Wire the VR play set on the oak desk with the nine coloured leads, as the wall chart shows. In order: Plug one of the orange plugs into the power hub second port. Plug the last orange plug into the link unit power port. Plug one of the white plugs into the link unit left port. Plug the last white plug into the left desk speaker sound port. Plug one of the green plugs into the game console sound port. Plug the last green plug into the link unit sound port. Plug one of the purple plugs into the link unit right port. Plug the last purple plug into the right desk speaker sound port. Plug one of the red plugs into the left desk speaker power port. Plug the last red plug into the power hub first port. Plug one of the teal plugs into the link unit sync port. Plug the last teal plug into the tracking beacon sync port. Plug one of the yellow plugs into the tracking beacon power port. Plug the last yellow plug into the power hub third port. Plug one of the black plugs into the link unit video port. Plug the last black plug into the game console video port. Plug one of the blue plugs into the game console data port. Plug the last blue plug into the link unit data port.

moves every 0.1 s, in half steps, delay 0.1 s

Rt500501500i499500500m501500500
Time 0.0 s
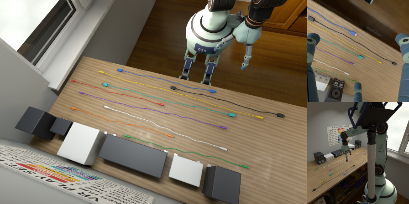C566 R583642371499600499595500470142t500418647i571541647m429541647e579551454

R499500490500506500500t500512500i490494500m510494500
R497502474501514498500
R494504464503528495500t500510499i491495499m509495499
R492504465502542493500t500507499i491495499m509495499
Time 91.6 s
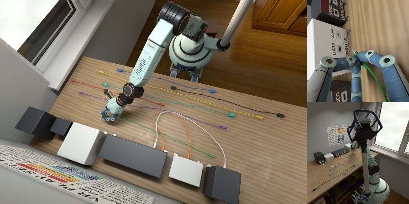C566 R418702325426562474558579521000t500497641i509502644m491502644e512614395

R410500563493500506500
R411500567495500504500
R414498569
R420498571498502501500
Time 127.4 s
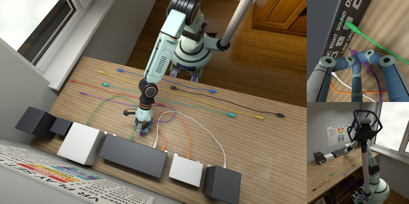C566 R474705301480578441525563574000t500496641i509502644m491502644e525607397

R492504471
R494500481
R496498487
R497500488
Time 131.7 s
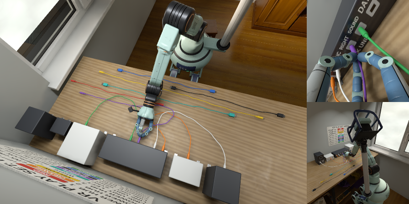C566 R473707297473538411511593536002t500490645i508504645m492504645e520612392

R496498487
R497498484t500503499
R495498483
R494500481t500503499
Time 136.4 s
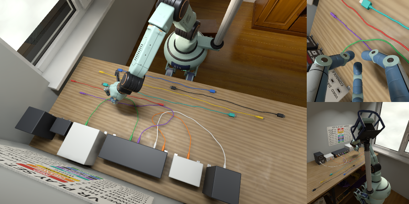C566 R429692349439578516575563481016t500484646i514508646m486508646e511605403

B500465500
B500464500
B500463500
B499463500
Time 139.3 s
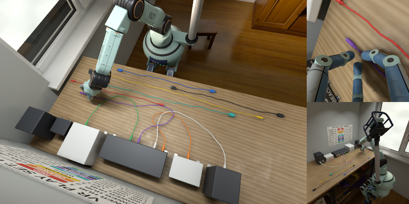C566 R390707362439578516575563481016t500484646i514508646m486508646e469610411

R464504506500502500500
R461508509
R463512509
R469516507
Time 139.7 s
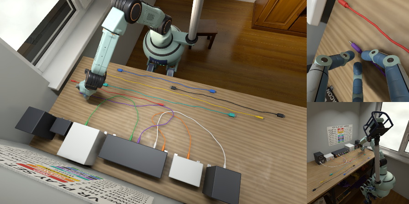C566 R382708364439578517575563480016t500484646i514508646m486508646e465613411

R476520505
R487522504
R494520502
R498516501
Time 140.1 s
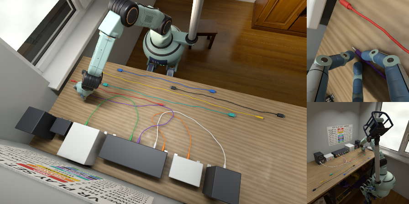C566 R378712365439578516575563480016t500484646i514508646m486508646e462615409

hold
R500504500i500501501m500501501
hold
hold
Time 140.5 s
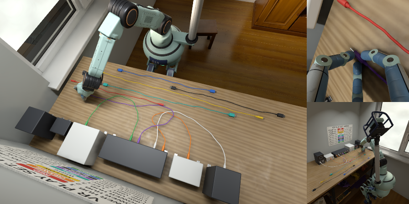C566 R377713365439578516575563480015t500484646i514507646m486507646e462616409

hold
Ri500502501m499503501
Rt500502500i498500500m502500500
Rt500507497i491496496m509496496
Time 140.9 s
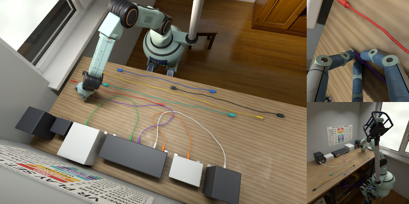C566 R377713365439578516575563480014t500484646i514506646m487507646e462616409

Rt500513494i484492491m516492491
Rt500513493i483492490m517492490
Rt500509495i483493489m517492489
Rt500516489i473487478m528487478
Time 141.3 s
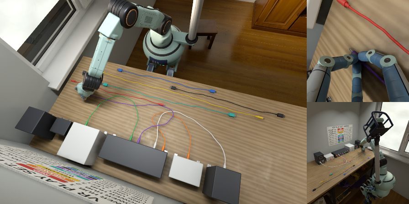C566 R377714365439578516575563480001t500494642i509502644m491503644e462616409

Rt500516489i473487478m528487478
R500496500t500516489i472487477m528487477
R500492500t500516489i471487476m529486476
R500490500t500516488i470486474m530486474
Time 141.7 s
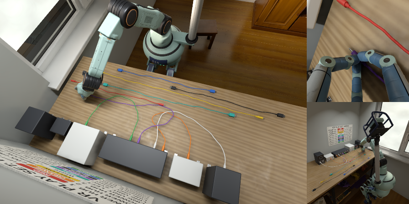C566 R377713365439578516575563480000t500496641i510502644m491502644e462615409

R500492500t500517488
R500490500
R500484500
R500480500
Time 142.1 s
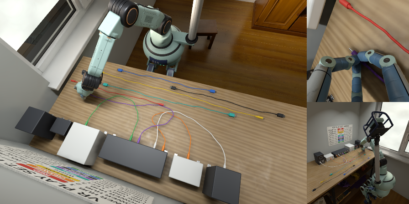C566 R377711365439578516575563480000t500496641i510502644m491502644e463614410

R500478500
R500476500t500516489
R498478501
R498488501
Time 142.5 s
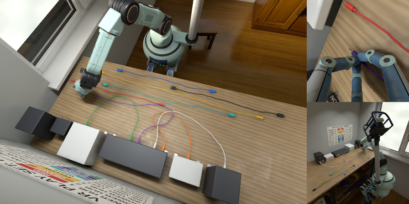C566 R377706365439578516575563480000t500496641i510502644m491502644e464612411

hold
hold
R497490497497494505500
R490480495496488509500
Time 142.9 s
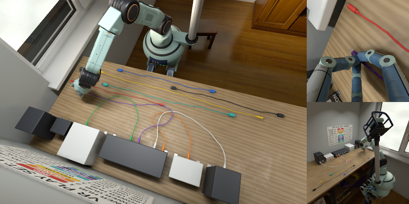C566 R377705365439578516575563480000t500496641i510502644m491502644e464612412

R484478494496478514500
R479484492494470516500
R476490488494462516500
R471492485494458514500
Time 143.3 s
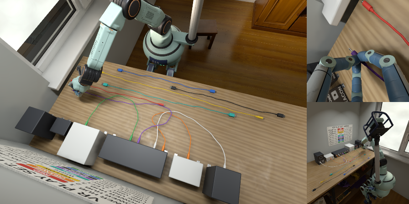C566 R373700362430571501571570491000t500496641i510502644m491502644e466608416

R468494482493454510500
R466496483493454506500
R463498481494454502500
R463500479496454499500
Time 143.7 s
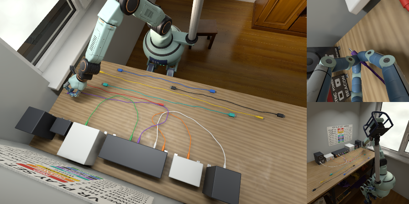C566 R366699358429566474565575511000t500497641i510502644m491502644e462607420

R462500478498454499500
R462500478498454499500
R462502476498452501500
R463500473500452500500
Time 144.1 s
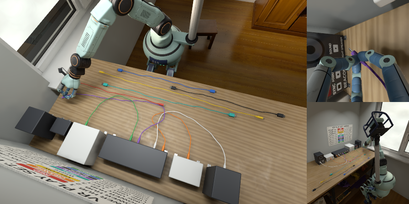C566 R359700352443566452559574532000t500497641i510502644m491502644e454611422

R466502475502454499500
R468506474506454498500
R469508473510456499500
R472510475514458498500
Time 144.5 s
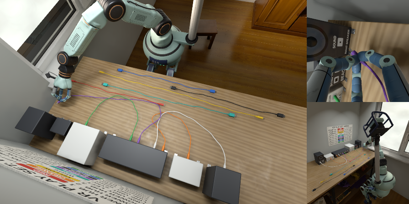C566 R353701346463569438544572554000t500497641i510502644m491502644e443620421

R479508477515464500500
R483508478515468502500
R485510477511478503500
R487514477505486503500
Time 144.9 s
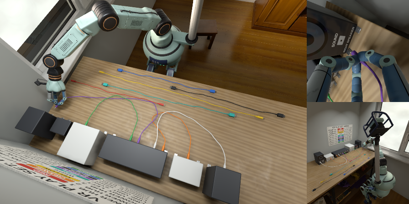C566 R349704342479577439528564571000t500497641i510502644m491502644e434632419

R493508483
R498502494499498502500
hold
hold
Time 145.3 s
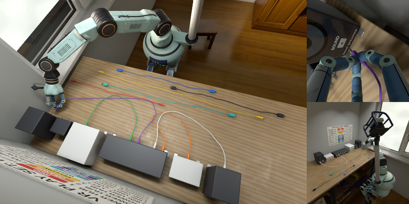C566 R348705339480577439524564573000t500497641i510502644m491502644e433635418

R499498490
R497496482499500502500
R496498480
R495500483
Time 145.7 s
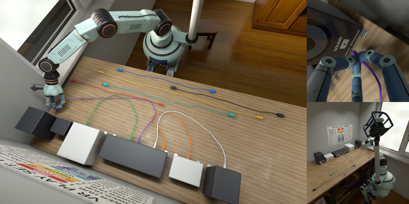C566 R347705336479576439523565573000t500497641i510502644m491502644e433637417

R496500487
R497500488
R497500490
R495500491
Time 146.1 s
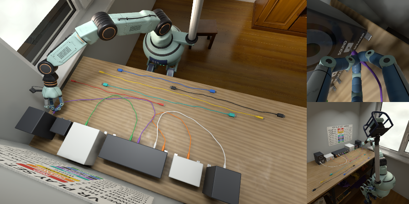C566 R346705334479576439523565573000t500497641i510502644m491502644e432639416

hold
hold
hold
hold
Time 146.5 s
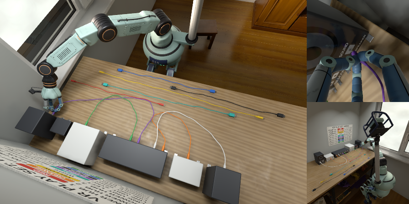C566 R346705333479576439523565573000t500497641i510502644m491503644e431640416

R499500496
R498500492
R497500490
R497500488
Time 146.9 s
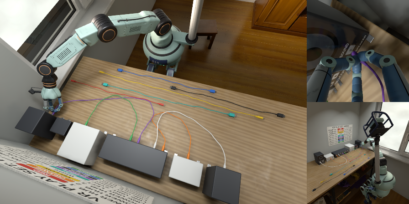C566 R346705332479576439524565573000t500497640i510502644m491503644e431642415

R499500488
R499502490t500514490i470486475
R500500494t500507495i477491483m522489483
R502500499t500494502i493500496m506498496
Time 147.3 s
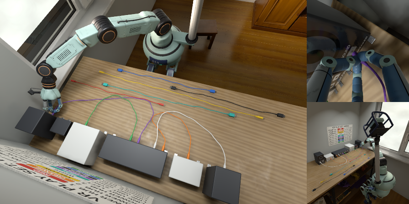C566 R345705331479576439523564573000t500498640i510502644m491503644e431643415

R502500506492498502500t500484506i506507502m493506502
R505502511483498505500t500485506i508508503m491507503
R506506515473500508500t500489504i509508503m491508503
R505508517467500509500i504503502m495503502
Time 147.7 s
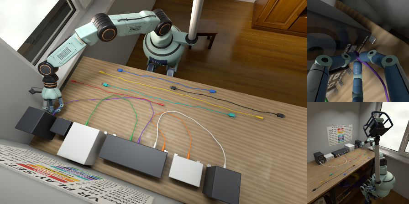C566 R346705332478570432521571567018t500483646i515508646m485508646e433636417

R504510520463500511500m499501500
R506512519462500511500t500501500i499499500m501499500
R505510517466500512500t500505498i495497497m505497497
R502508514470500511500t500505500i495497500m504497500
